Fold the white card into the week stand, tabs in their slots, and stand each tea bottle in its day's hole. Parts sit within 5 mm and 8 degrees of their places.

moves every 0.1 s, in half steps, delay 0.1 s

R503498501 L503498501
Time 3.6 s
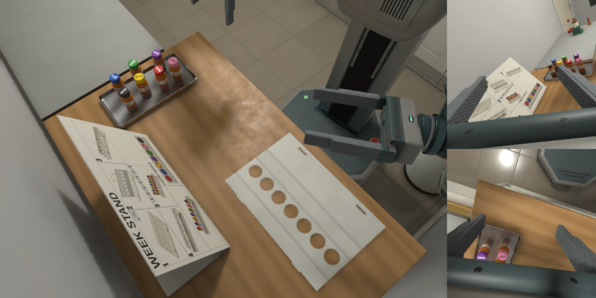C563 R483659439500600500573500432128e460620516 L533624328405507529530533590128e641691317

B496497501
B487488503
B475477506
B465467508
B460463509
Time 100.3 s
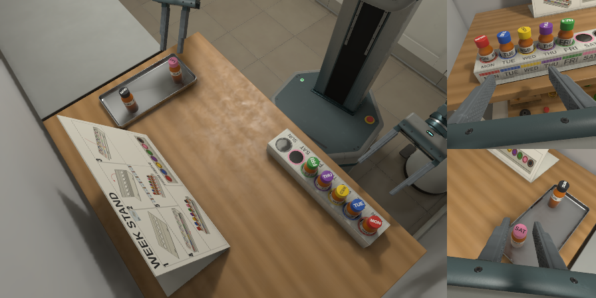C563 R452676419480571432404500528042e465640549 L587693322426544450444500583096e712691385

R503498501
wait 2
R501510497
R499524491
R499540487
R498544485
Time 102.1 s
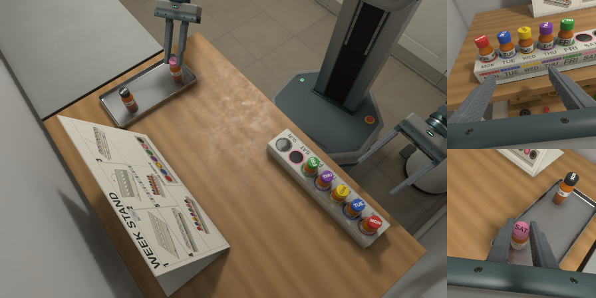C563 R451686416481571432404500528029e466648546 L587693322426544450444500583096e712691385

R502456503
R502428503
R506410499
R527406479498494501500
R553416456500488500500
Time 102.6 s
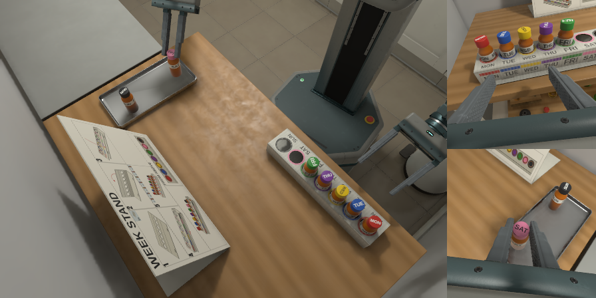C563 R451676416481571432404500528029e464645545 L587693322426544450444500583096e712691385

R581442433500482500500e473532409
R597468416500478500500
R608488409500476500500
R611496405498474501500
R614498406498474501500
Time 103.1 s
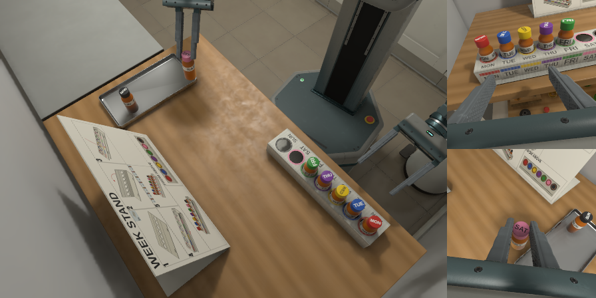C563 R470667400490571430401500514029e459652523 L587693322426544450444500583096e712691385

R613498404498474501500
R614498406500474500500
R613498404500474500500
R614498406499474498500
R614498406499474498500
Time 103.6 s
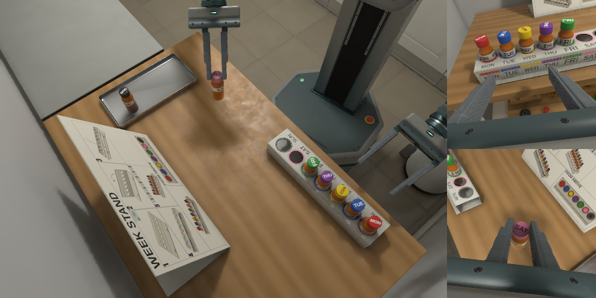C563 R491667381503571430400500496029e460661496 L587693322426544450444500583096e712691385

R614498406497474499500
R612498407498474501500e527510371
R612498407498474501500
R612498407500474500500
R613498408500474500500
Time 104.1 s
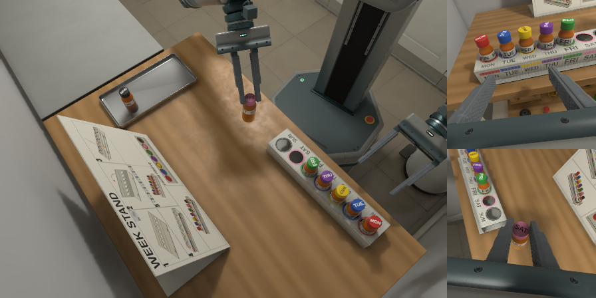C563 R511667363514571431402500480029e464663476 L587694322426544450444500583096e712691385

R611498409500474500500
R610498411498476501500
R604500414497476499500
R593506425497478499500
R577514437499482498500
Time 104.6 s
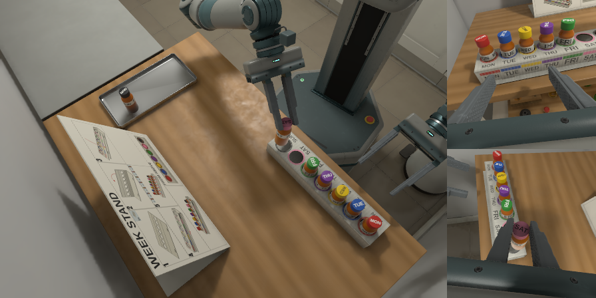C563 R535668343527571435407500462029e476663449 L587693322426544450444500583096e712691385

R551524460500488500500
R529530478
R512524493
hold
hold
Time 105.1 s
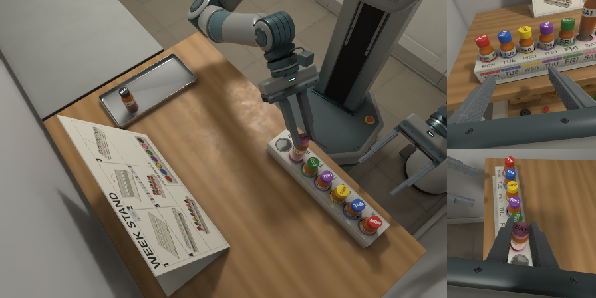C563 R541673338530571436410500457029e480665444 L587693322425544450444500583096e712691385

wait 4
R499498505
hold
hold
R498496504
hold
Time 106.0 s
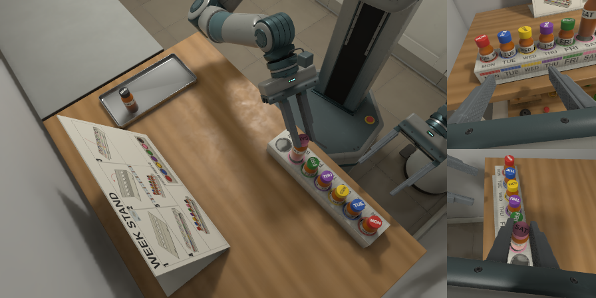C563 R541673338530571436409500457029e480665444 L587693322425544450444500583096e712691385

hold
R501500502
R504504502
R504512502
R504518502
R501524502
R499530503
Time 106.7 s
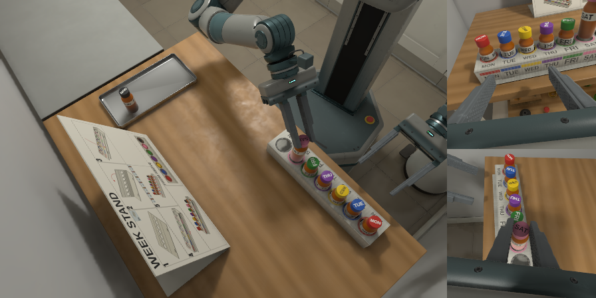C563 R542675338530571436409500457029e481666445 L587693322425544450444500583096e712691385

R499536503
R499542503
R499542503
R499540503
R499528503
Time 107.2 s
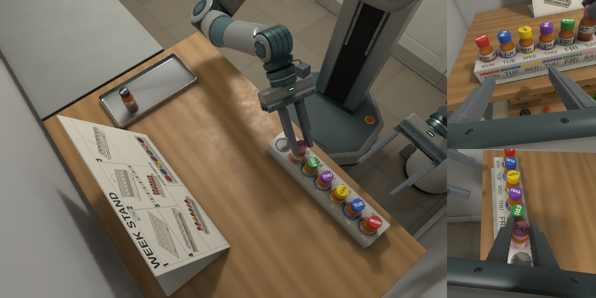C563 R541682338530571436410500457029e482670447 L587693322425544450444500583096e712691385

R499518503
hold
hold
hold
R499500503500500500510
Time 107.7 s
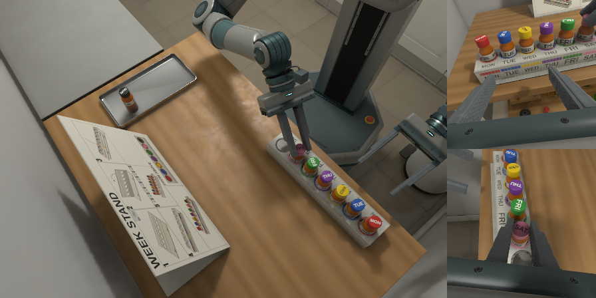C563 R541686338530571436409500458029e482672449 L587693322425544450444500583096e712691385

hold
hold
hold
R499488503
R498472508
R490450515500500500503
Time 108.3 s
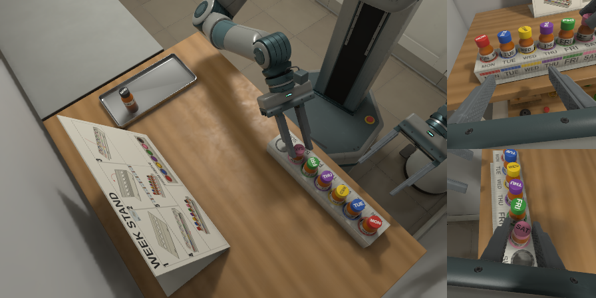C563 R541686338530571436409500458039e482672449 L587693322425544450444500583096e712691385

R479432524500502500500
R454432532500506500500
R421450543500512500500
R389474553498518501500
R374488558497522499500
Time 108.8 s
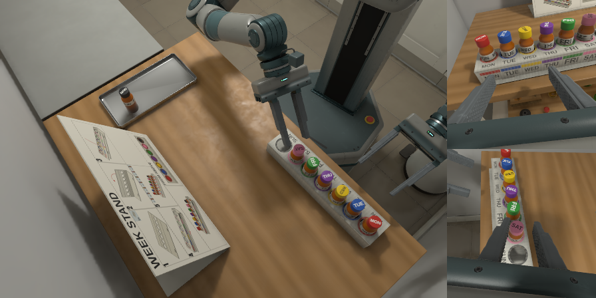C563 R535676342528571435408500460042e477667450 L587693322425544450444500583096e712691385

R365496558497522499500
R363498559499522498500
R363500559500522500500
R363500559500524500500
R363500559500524500500
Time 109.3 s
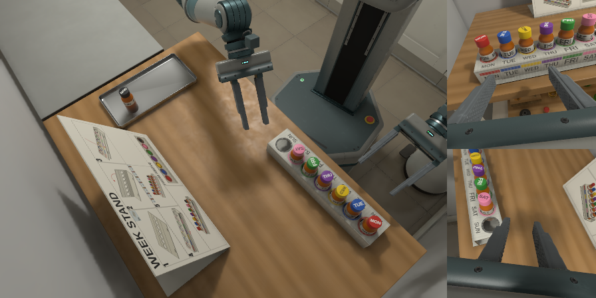C563 R507675354518570431403500475042e466665473 L587693322425544450444500583096e712691385

R362500558498524501500
R362500558498524501500
R363500559498524501500
R363500559498524501500
R363500559500524500500
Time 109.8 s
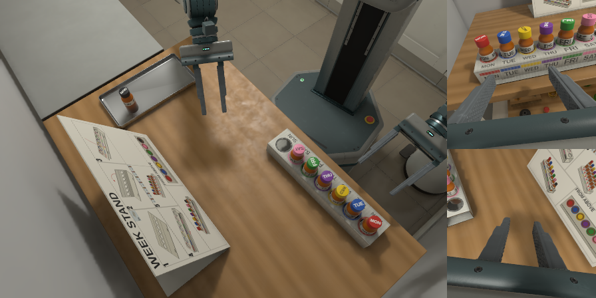C563 R482675364507569428401500490042e462663488 L587693322425544450444500583096e712691385

R363500559500524500500
R364500561500524500500
R364498561498524501500
R362498562498524501500
R364500561498522501500
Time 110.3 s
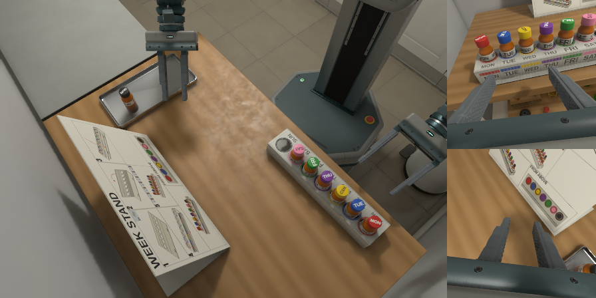C563 R455675376496569428400500506042e459659503 L587693322425544450444500583096e712691385

R363500559498522501500
R371500557498522501500
R382498552498522501500
R401498546500518500500
R419498537501514502500
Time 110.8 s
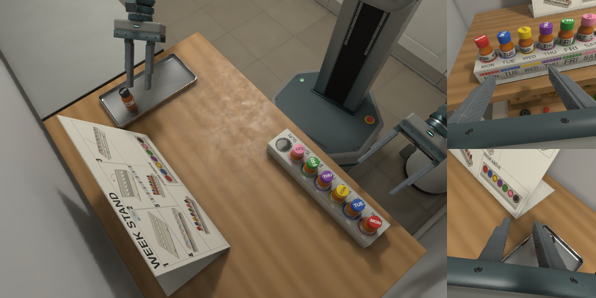C563 R429676387485568429402500521042e458655514 L587693322425544450444500583096e712691385

R443498525500510500500
R467498515
hold
hold
hold
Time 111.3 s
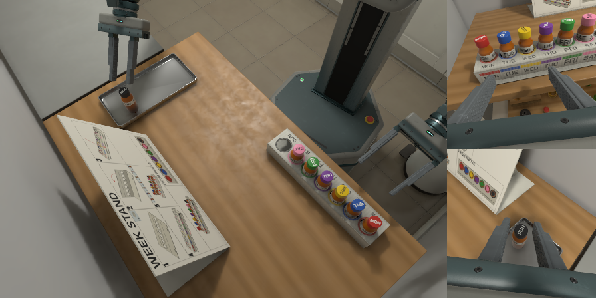C563 R417676392481568430404501527042e458653516 L587693322426544450444500583096e712691385

R501498502
hold
hold
R503498501
R504498500
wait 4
R501510497
R499524491
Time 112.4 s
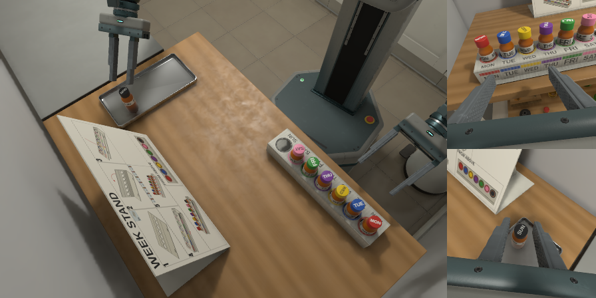C563 R417676392480568430404501527042e458654516 L587693322426544450444500583096e712691385

R499540487
R498546485
R498542485
R498534489
R499522494
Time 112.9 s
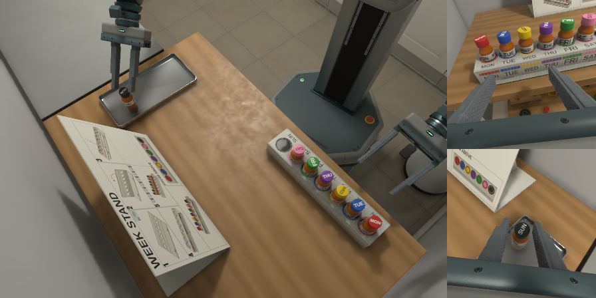C563 R417684389481568430404501527042e459657513 L587693322426544450444500583096e712691385

hold
hold
R503498501501502502470
hold
hold
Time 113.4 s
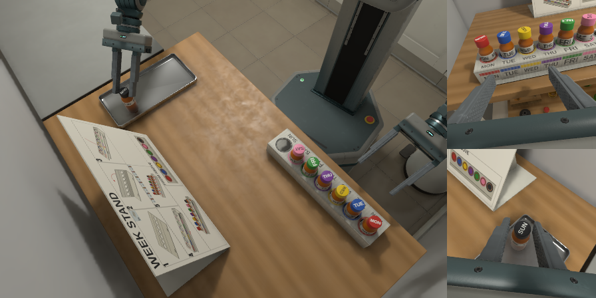C563 R417686388480568430404500527038e460658513 L587693322426544450444500583096e712691385

R501498502500500500500
R501494502
R501478502
R501454502
R501424502
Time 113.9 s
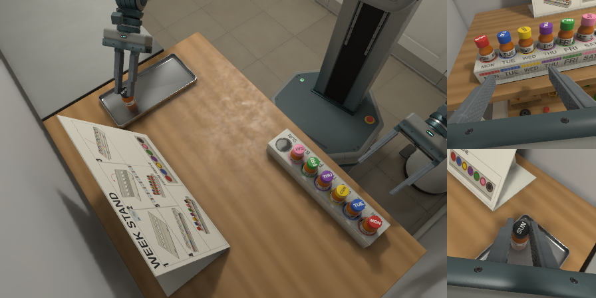C563 R417685388480569430404500528029e459657513 L587693322426544450444500583096e712691385

R508406502500498500500
R534404491500494500500
R569416479500488500500
R605444465498482501500
R627470456498478501500
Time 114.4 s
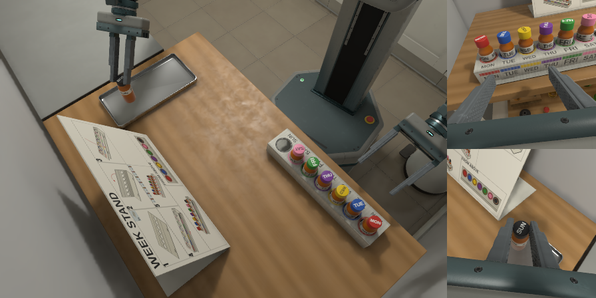C563 R422669387482569430403500525029e457652510 L587693322426544450444500583096e712691385

R639490451500474500500
R643496451500474500500
R645498450500474500500
R645498450499474498500
R645498450499474498500
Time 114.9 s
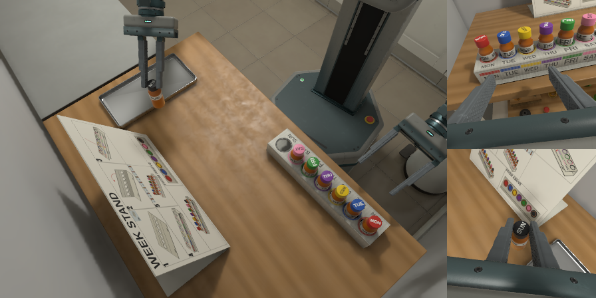C563 R449667377493569427400499508029e458655502 L587693322426544450444500583096e712691385

R645500450499474498500
R644500453500474500500
R646500452500474500500
R644498453500474500500
R644498453500474500500
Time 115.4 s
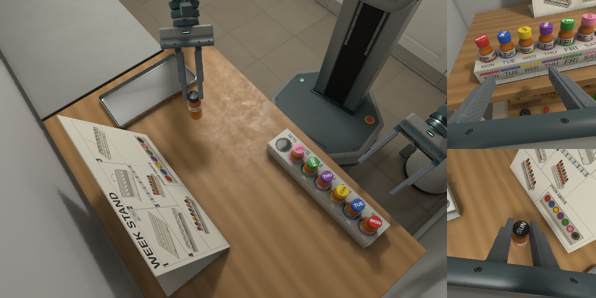C563 R477667367506569427400500491029e460659489 L587693322426544450444500583096e712691385

R644498453500474500500
R644500453500474500500
R644498453499474498500
R643498454499474498500
R641498455499474498500
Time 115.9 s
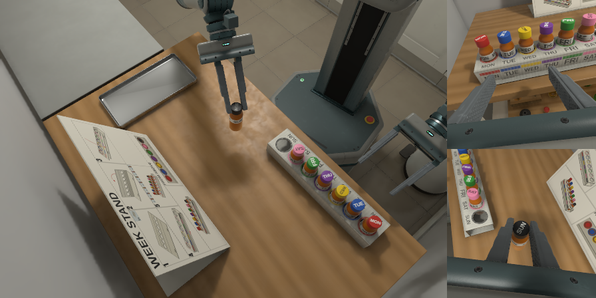C563 R503667358518569430403500476029e464662475 L587693322426544450444500583096e712691385

R635500456500476500500
R622506462500478500500
R600514468500482500500
R569524479
R540532490499492498500
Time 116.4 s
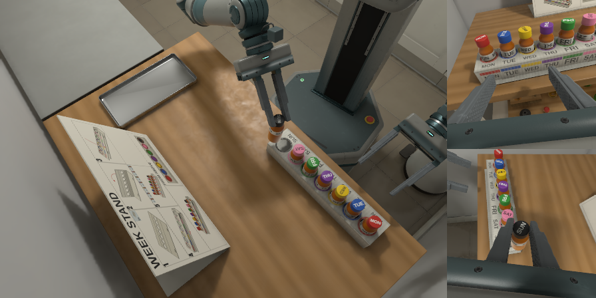C563 R528669349529569433408500460029e472664458 L587693322426544450444500583096e712691385

R518526499
hold
hold
hold
hold
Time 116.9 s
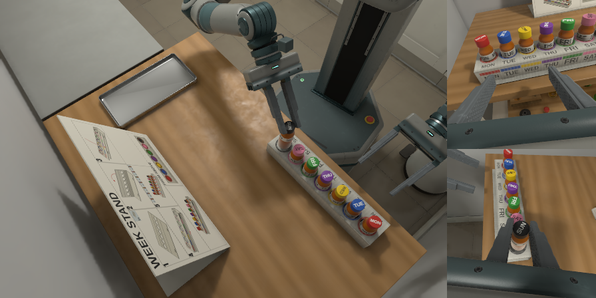C563 R534673347531568434410500457029e474667456 L587693322425544450444500583096e712691385

hold
R499498503
hold
R498498504
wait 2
R500500504
R503504505
R503512505
R502518503
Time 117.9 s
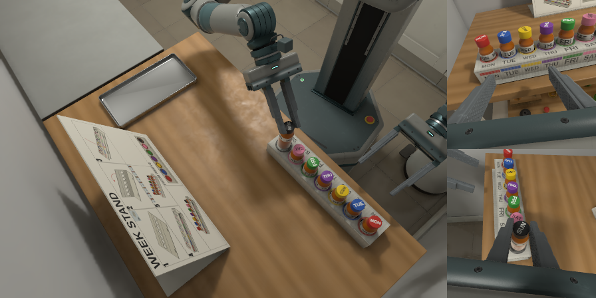C563 R533674348531568434410501457029e475668457 L587693322425544450444500583096e712691385

R501524502
R501528502
R499536503
R499542503
R499544503
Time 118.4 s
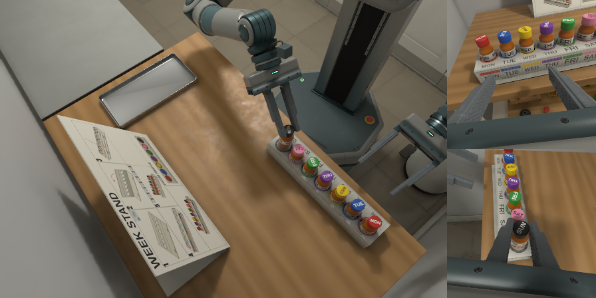C563 R534679348532568434410501457029e475670458 L587693322425544450444500583096e712691385

R499538503
R499528503
R499518503
hold
hold
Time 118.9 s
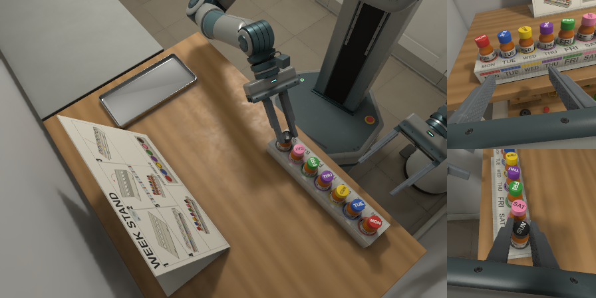C563 R534686348532568434410501457029e477674461 L587693322425544450444500583096e712691385

hold
R499500503501500502510
hold
hold
hold
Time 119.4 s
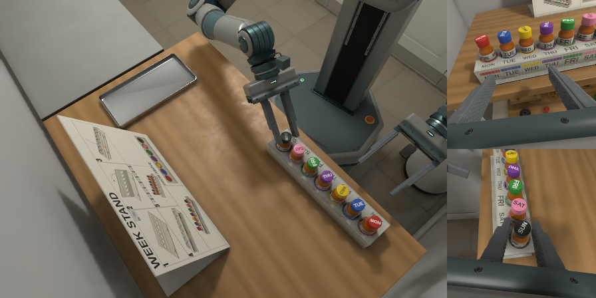C563 R534687348531569435410500457039e477674461 L587694322425544450444500583096e712691385

R499494503
R499482505
R496468509e487480498
R493448516e480470498
R489434525497500499503e475464501
R484428543
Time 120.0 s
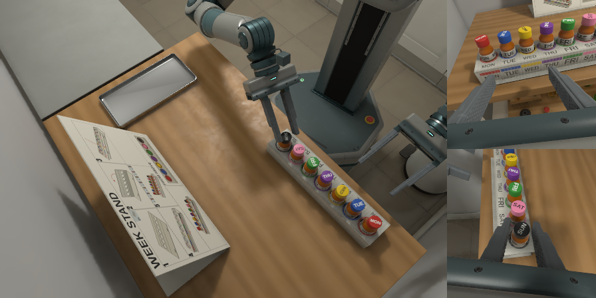C563 R533683348531569434410500457039e476672461 L587693322425544450444500583096e712691385

R474430558
R468438571500500500500
R467450573
R470460567
R476470557
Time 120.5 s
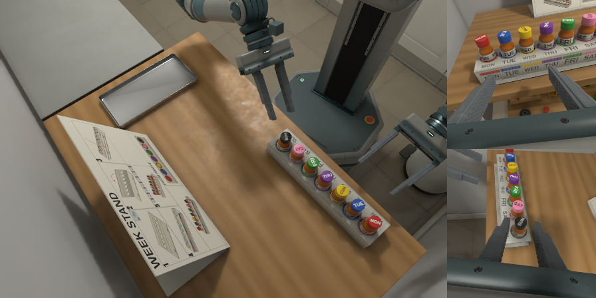C563 R528670359531568434409500458042e469665467 L587693322425544450444500583096e712691385

R485480537
hold
hold
hold
R499498503
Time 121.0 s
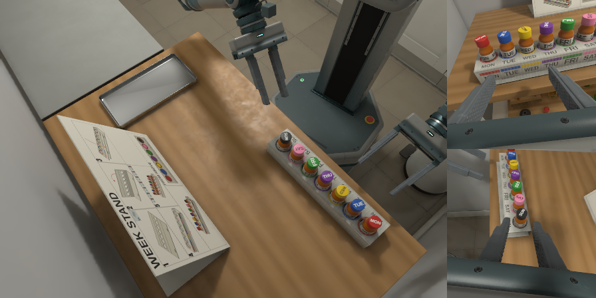C563 R525667366531568434409500457042e465663472 L587693322425544450444500583096e712691385

hold
hold
hold
hold
hold
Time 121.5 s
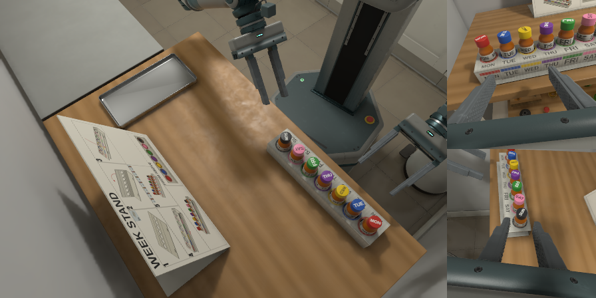C563 R525667366531568434410500457042e465663473 L587693322425544450444500583096e712691385

hold
